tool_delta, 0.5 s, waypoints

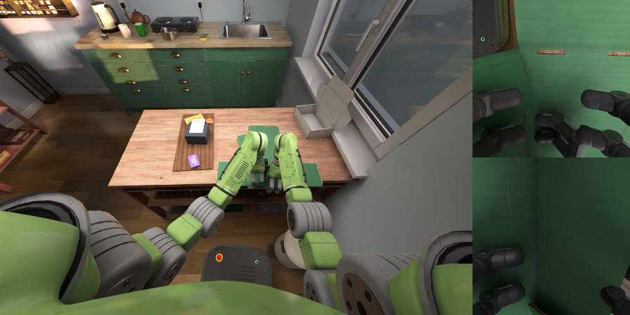R 164 727 328, -15 92 -35, 4 -35 -94, 45, tips 19 -29 129, 18 32 130, -18 33 130, -18 -32 130. L 106 695 376, 14 99 -1, 3 0 100, 48, tips 18 32 131, 18 -32 131, -18 -30 130, -18 32 131. Base. Camera 1522, 0 82 57, 100 0 0

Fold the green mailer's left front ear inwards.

R503502517492498501506t500494503i500500500m500500500r500501500 L499499501500500500501t500501500i500501499m500498500r500500500 B500500500
